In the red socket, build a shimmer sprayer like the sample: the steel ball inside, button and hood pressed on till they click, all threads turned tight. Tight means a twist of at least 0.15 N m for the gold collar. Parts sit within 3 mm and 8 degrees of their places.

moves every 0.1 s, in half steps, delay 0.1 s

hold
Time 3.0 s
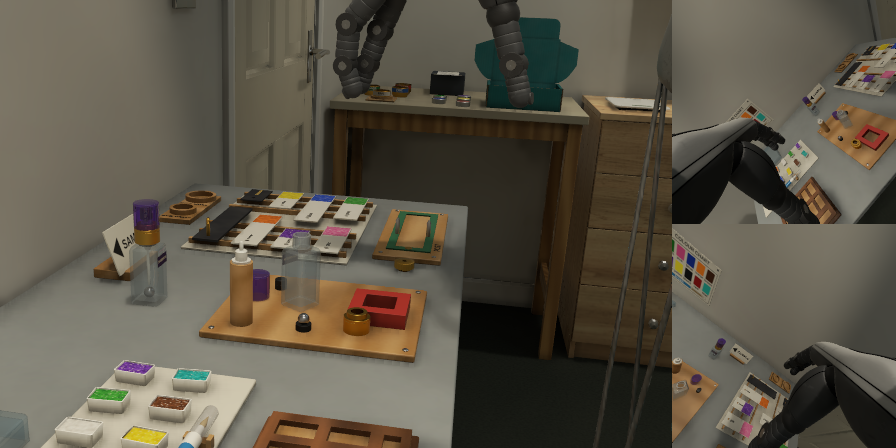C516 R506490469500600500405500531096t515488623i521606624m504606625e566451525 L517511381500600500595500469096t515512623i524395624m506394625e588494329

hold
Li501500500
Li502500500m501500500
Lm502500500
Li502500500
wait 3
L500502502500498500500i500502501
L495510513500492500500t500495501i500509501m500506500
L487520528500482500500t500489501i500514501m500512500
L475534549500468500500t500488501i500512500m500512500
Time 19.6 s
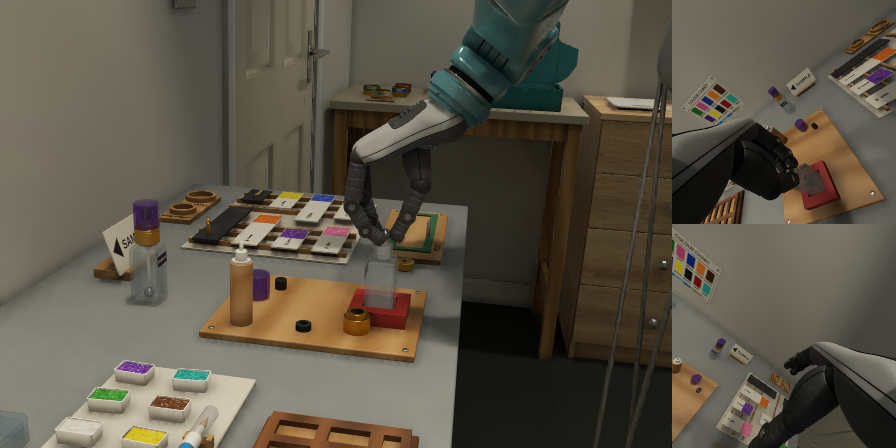C516 R506490469500600500405500531096t515488623i521606624m504606625e566451525 L513554429500600500600500508004t516465624i525446626m506445625e534480362

hold
L500500500500502500500t500498500i500501500m500501500
Lt500500501i500501500m500501500
Lt500501500i500499500m500499500
Lt500502500i500498500m500498500
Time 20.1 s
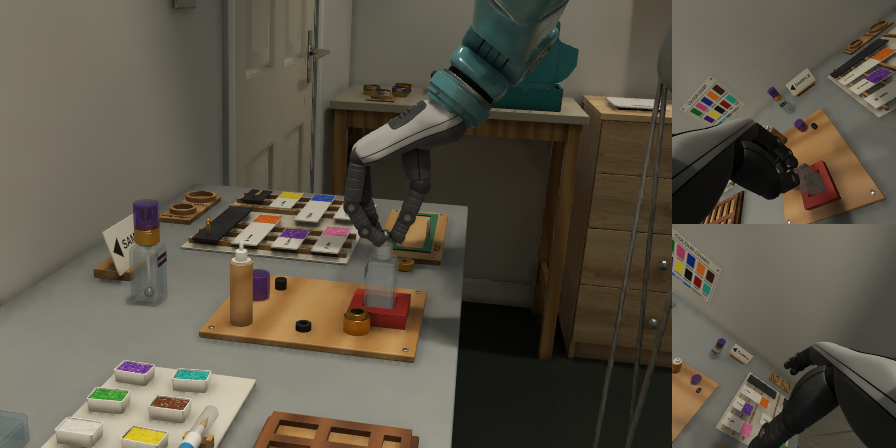C516 R506490469500600500405500531096t515488623i521606624m504606625e566451525 L513554429500600500600500507005t516466624i525446626m506445625e534480362

Lt500502499i500497500m500497500
L500498500t500503500i500497500m500496500
L498492500t500509500i499488500m500490500
L492484498t500509500i499488499m500489500
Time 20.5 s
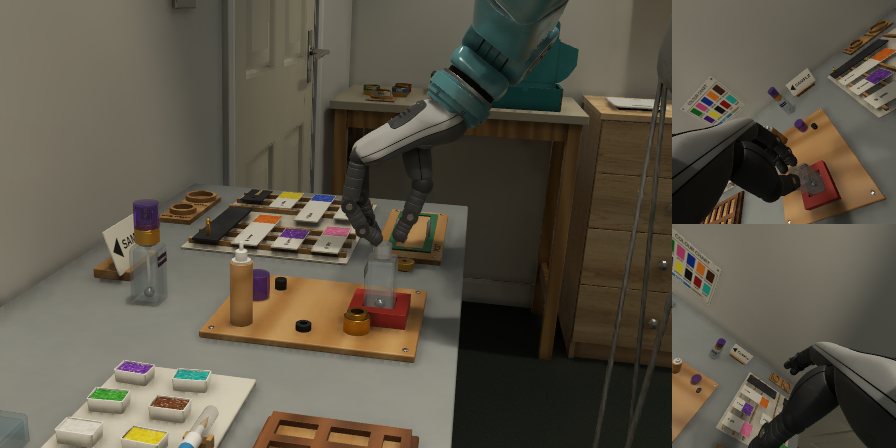C516 R506490469500600500405500531096t515488623i521606624m504606625e566451525 L513553429500600500600500507014t515470624i525441626m506440625e533480362

L470478495t500506500
L445478490t500502500
L416482483
L398488478e479468493
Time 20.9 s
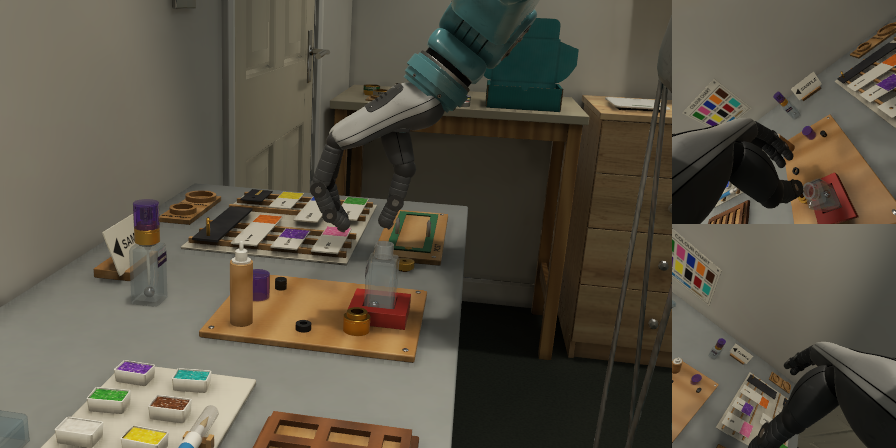C516 R506490469500600500405500531096t515488623i521606624m504606625e566451525 L505549427500600500600500507029t515476624i524431625m506431625e532477360

L390492478e478468498
L394494477e483474504
L414500482e490486508
L437504486e493492511
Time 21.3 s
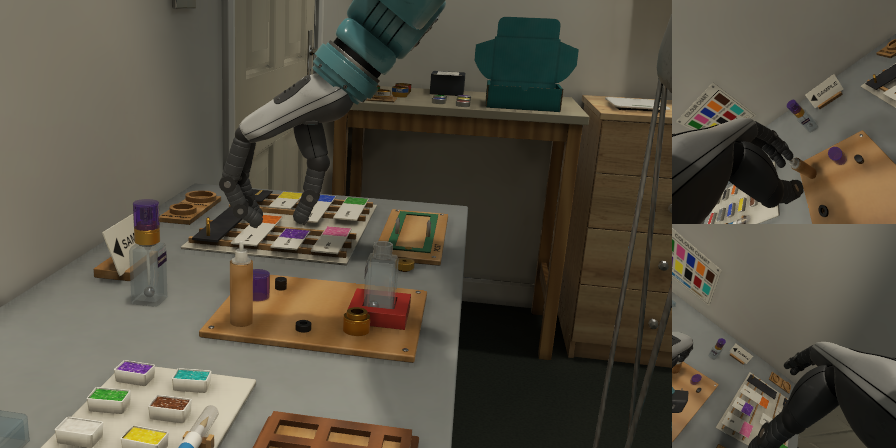C516 R506490469500600500405500531096t515488623i521606624m504606625e566451525 L481548423500600500600500507029t515476624i524431625m506431625e527470360

L467508494
L484506496
L496506501
hold
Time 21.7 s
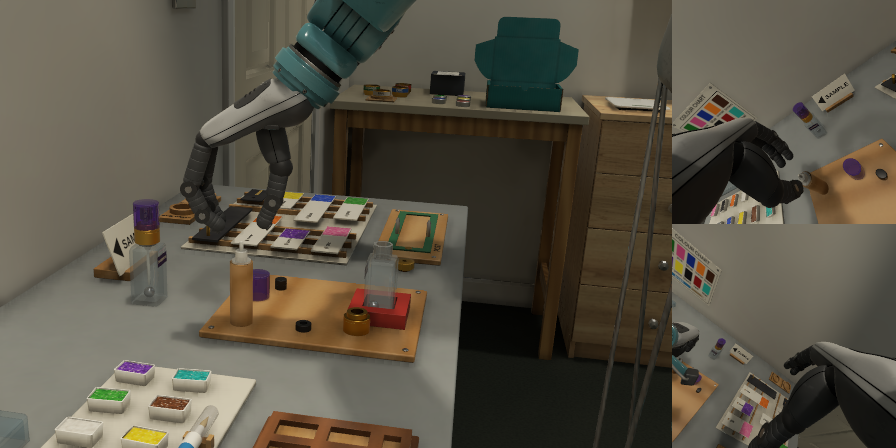C516 R506490469500600500405500531096t515488623i521606624m504606625e566451525 L476549422500600500600500507029t515476624i524431625m506431625e527470361

hold
L502500500
hold
hold
hold
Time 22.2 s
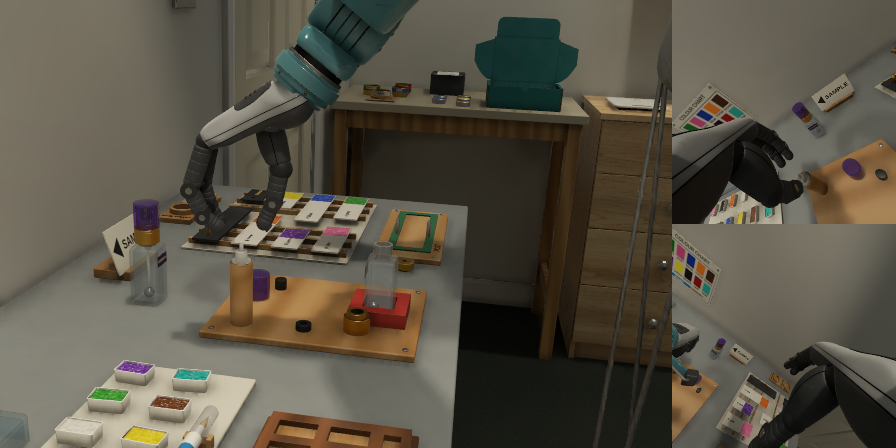C516 R506490469500600500405500531096t515488623i521606624m504606625e566451525 L477550422500600500600500507029t515476624i524431625m506431625e527471361

L502512499498500508500
L504524499498500516500
L506534501498500514500
L504534501
L502524500
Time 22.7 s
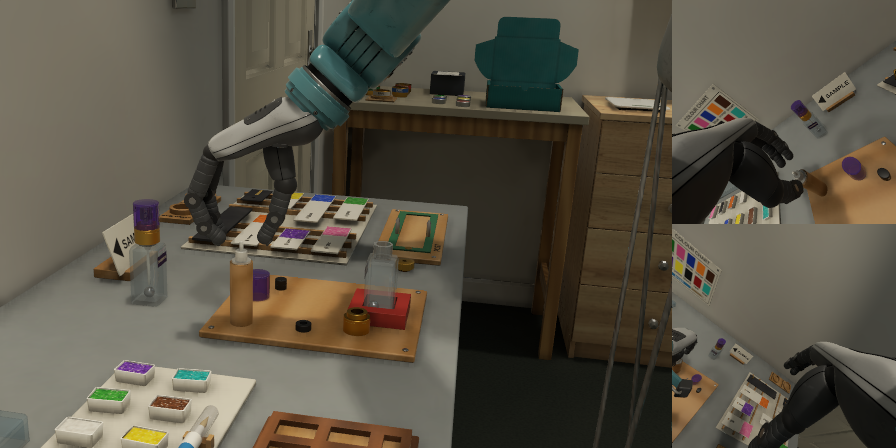C516 R506490469500600500405500531096t515488623i521606624m504606625e566451525 L477554422493600499599507507029t515476624i524431625m506431625e529474363

L500512500501500502500
hold
L500504498500500500500
hold
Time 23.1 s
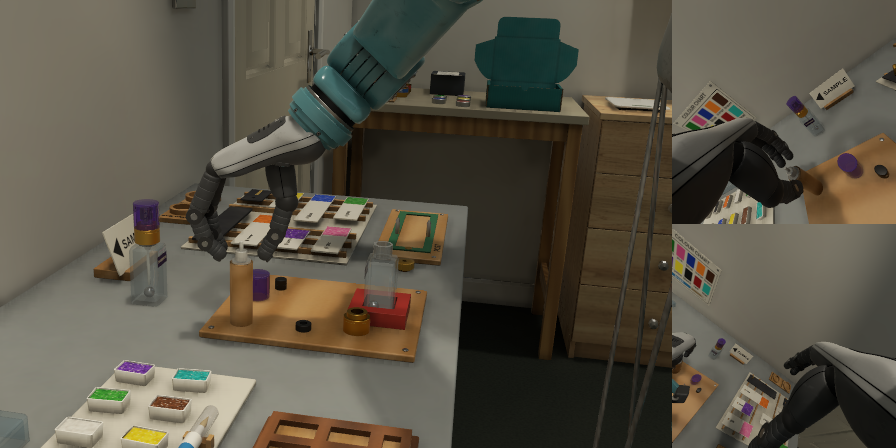C516 R506490469500600500405500531096t515488623i521606624m504606625e566451525 L477557422491600500599509507029t515476624i524431625m506431625e530476364

hold
hold
Lt500496500i500504500m500505500
hold
Lt500496500i500504500m500505500
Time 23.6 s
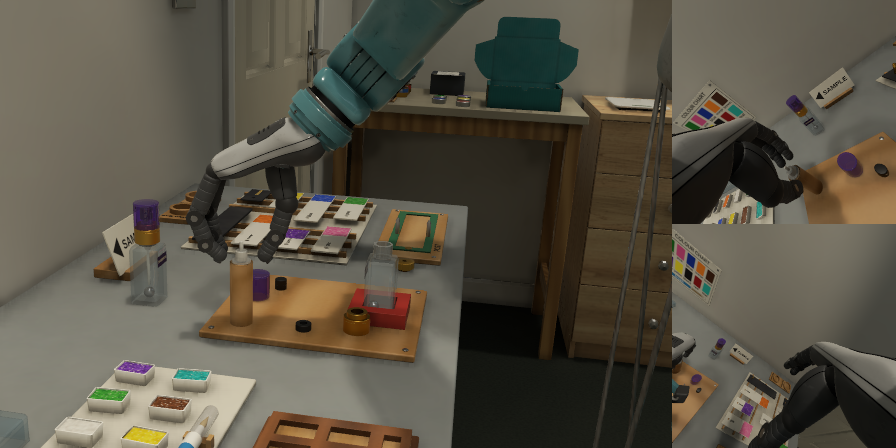C516 R506490469500600500405500531096t515488623i521606624m504606625e566451525 L477557422491600499599509507026t515474624i524433625m506433625e530476364

Lt500497500i500504500m500505500
Lt500497500i500504500m500505500
Lt500497500i500504500m500505500
Lt500497500i500504500m500505500
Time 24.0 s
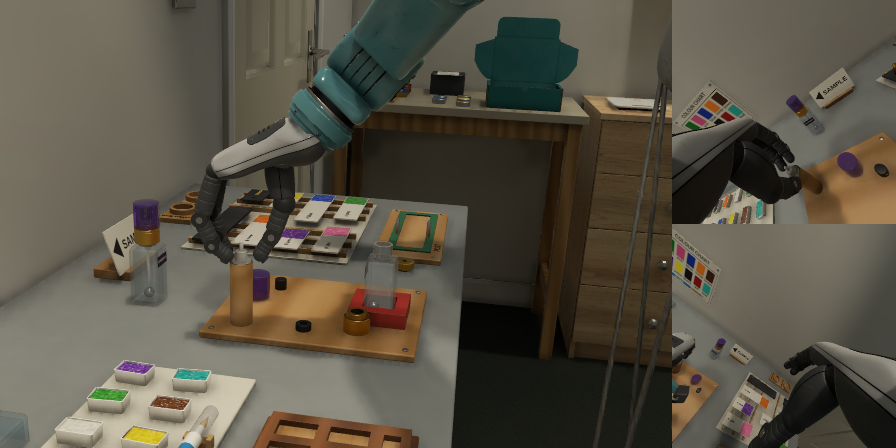C516 R506490469500600500405500531096t515488623i521606624m504606625e566451525 L477557422491600499599509507016t516470624i524438625m506440625e530476364

Lt499497500i500504500m500505500
Lt499496500i500504500m500505500
Li500504500m500501499
Lt500496500i500505500m500500499
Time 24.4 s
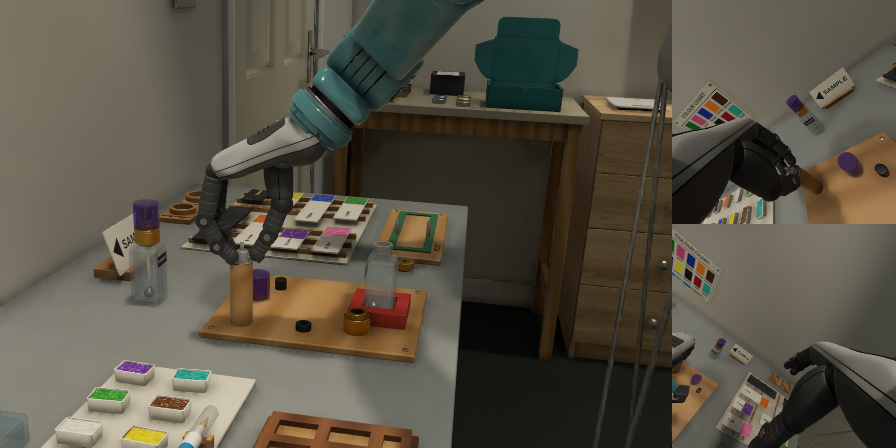C516 R506490469500600500405500531096t515488623i521606624m504606625e566451525 L477557422491600499599509507008t515466624i524442625m506444626e530476364

Lt501500500i500505500
Lt500499499i500501499m500502499
L500498500t501495499i499501499m500505499
L500492500t501492498i499502498m500505498
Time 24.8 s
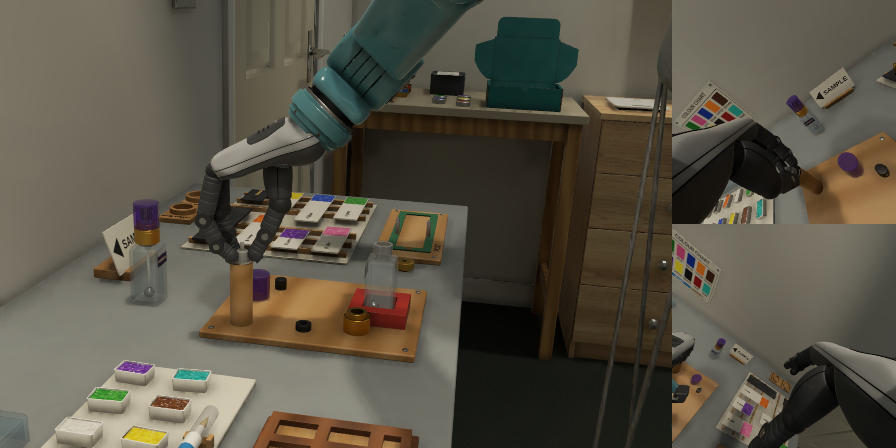C516 R506490469500600500405500531096t515488623i521606624m504606625e566451525 L477557422491600499599509507007t515466624i524445625m506443625e530476364

L502480500t501493498
L501462502i499504499m499505498
L500448502e484474482
L498440500m500503499e483468479
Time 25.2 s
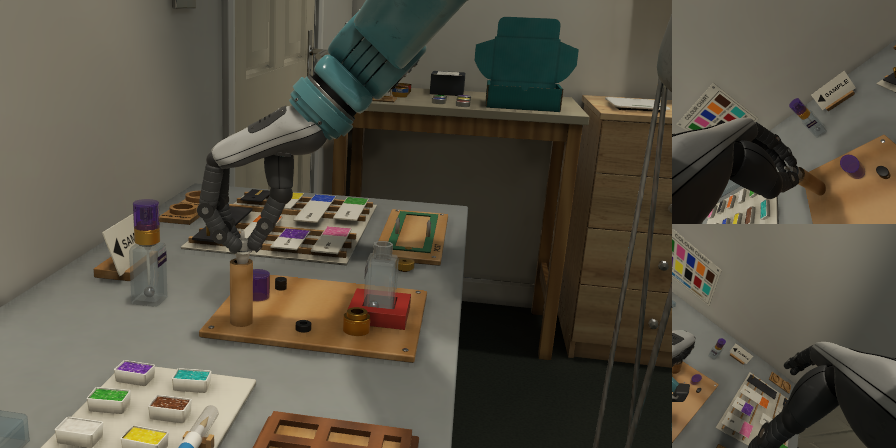C516 R506490469500600500405500531096t515488623i521606624m504606625e566451525 L477552422491600500599509507004t515464624i524444625m506446625e528473361

L500440498t500494499
L510446501
L525458506499500498500
L553470511499500496500
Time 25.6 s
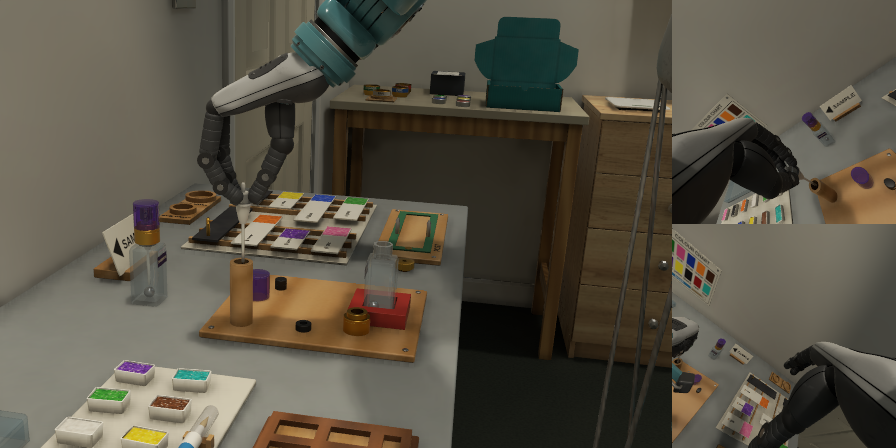C516 R506490469500600500405500531096t515488623i521606624m504606625e566451525 L479540422491600499599509507004t515464624i524444625m507446625e526468357

L580478516500500492500
L601486517501500490500t501492497i499504498e505506495
L603490518500500492500t501491497i499505498e505510503
L583494515500500494500e504512507
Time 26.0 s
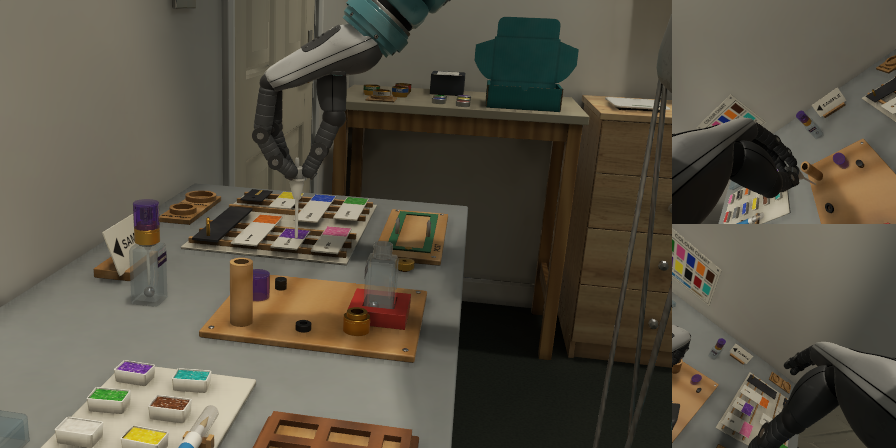C516 R506490469500600500405500531096t515488623i521606624m504606625e566451525 L493536425496600500600504507003t515464624i524444625m507446625e527469356

L559498511500498494500m499503499e504512507
L535500507
L517502504500500498500
L506502501
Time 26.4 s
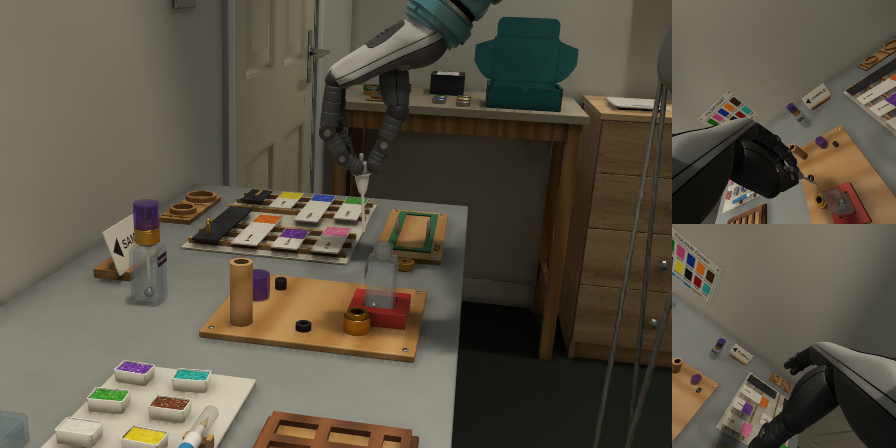C516 R506490469500600500405500531096t515488623i521606624m504606625e566451525 L507535427499600500600501508003t515463624i524444625m506446625e528471357

L500502500500500498500
hold
Lt501494499m500501500
L500500500
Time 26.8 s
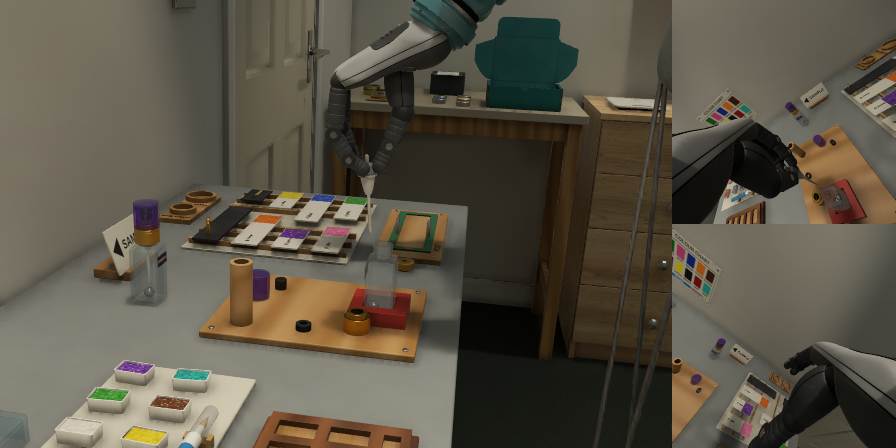C516 R506490469500600500405500531096t515488623i521606624m504606625e566451525 L507536427500600500600500508003t515463624i524444625m506446625e528471357

Lt501494498
hold
hold
L514502503499500504500
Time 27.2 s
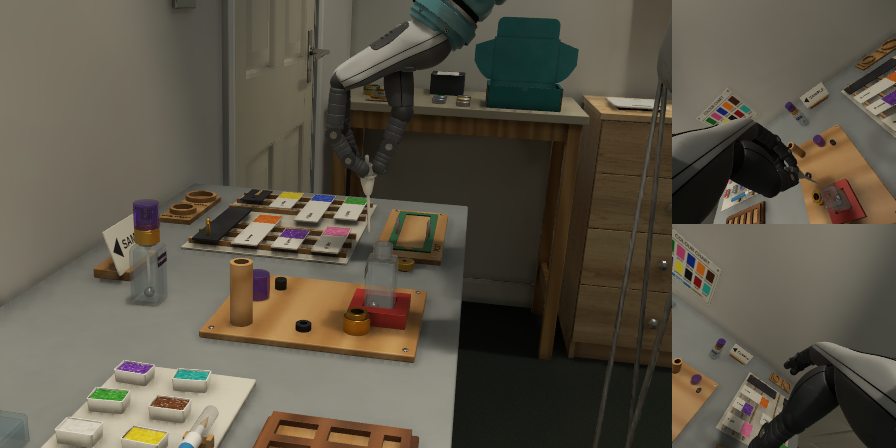C516 R506490469500600500405500531096t515488623i521606624m504606625e566451525 L507536427500600500600500508003t515464624i524444625m506446625e528471357

L525504506496500507500
L527512507496500507500
L521522505496500507500
L514538503494500507500
